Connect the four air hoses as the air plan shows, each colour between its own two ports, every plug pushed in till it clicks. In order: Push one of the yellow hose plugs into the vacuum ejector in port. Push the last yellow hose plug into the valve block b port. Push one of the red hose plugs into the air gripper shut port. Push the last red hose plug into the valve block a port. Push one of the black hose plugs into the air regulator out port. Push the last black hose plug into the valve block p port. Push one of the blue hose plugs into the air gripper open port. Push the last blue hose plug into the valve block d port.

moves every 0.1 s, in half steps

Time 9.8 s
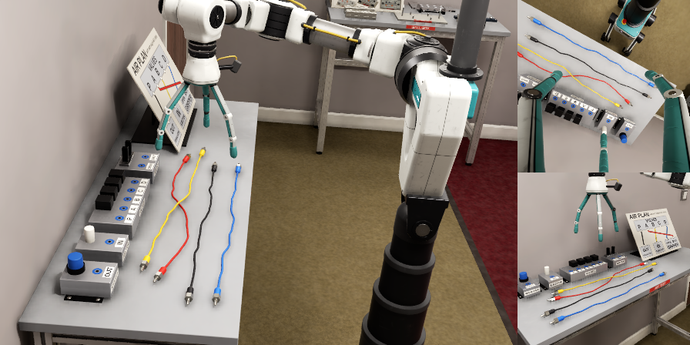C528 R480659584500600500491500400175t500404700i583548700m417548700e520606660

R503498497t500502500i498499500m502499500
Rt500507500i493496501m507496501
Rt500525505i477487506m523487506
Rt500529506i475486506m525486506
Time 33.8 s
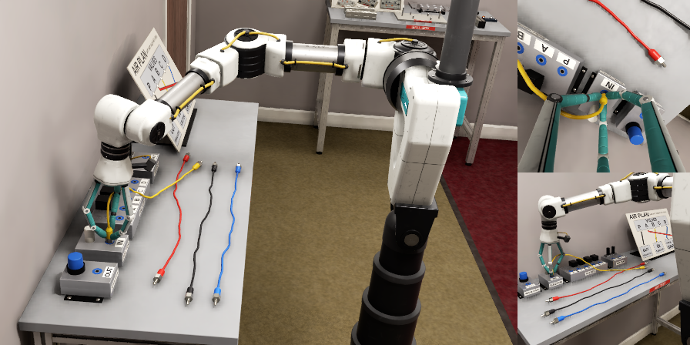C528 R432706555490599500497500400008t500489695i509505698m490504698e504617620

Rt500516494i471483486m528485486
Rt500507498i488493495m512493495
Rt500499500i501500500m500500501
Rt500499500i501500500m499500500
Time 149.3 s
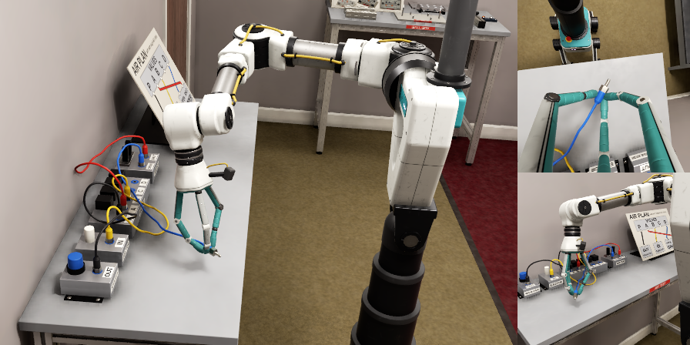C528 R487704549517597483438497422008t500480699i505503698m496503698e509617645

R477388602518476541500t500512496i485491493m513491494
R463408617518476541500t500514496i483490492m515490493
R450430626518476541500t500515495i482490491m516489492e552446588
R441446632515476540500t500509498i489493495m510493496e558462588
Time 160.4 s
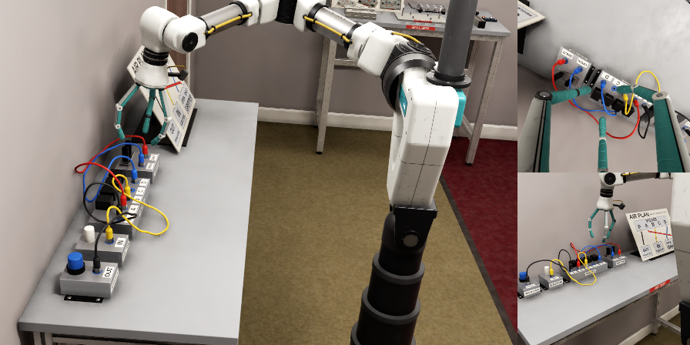C528 R442675625482598501497501400067t500465699i531518699m456523701e531596677

R648458487501500531500m513495499
R652492486500500530500
R638514486500498524500m503499500e596526573
R611522486501498518500
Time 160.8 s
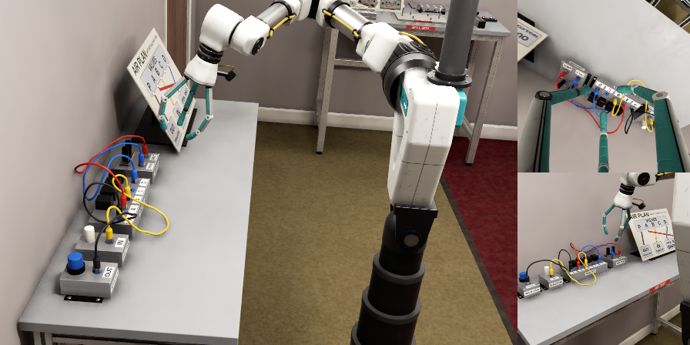C528 R466671623464593502497501400058t500465699i531518699m468518700e550598693

R581520486499498514500m501500500
R554516489500500508500
R530508492
hold
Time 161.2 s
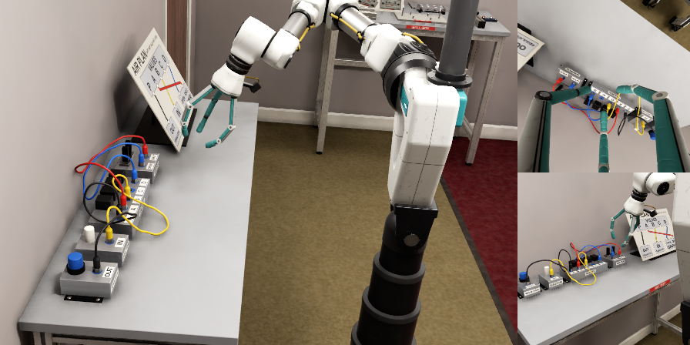C528 R476673622458591502497501400058t500465699i531518699m469518700e556601697

hold
hold
hold
hold
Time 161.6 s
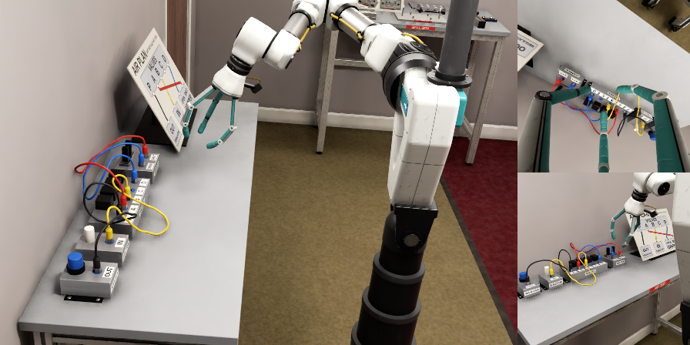C528 R477674622458591502497501400058t500465699i531518699m469518700e556601697

hold
hold
hold
hold
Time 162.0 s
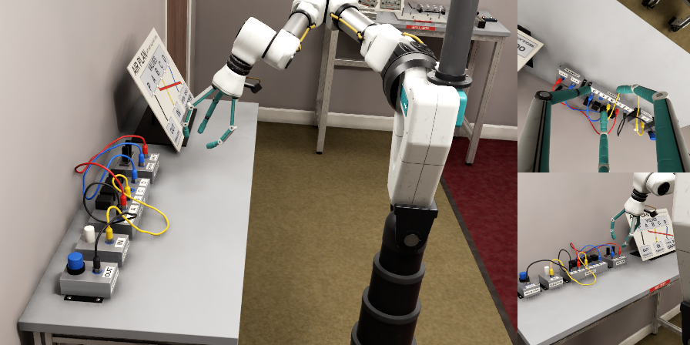C528 R477674622458591502497501400058t500465699i531518699m469518700e556601697

done
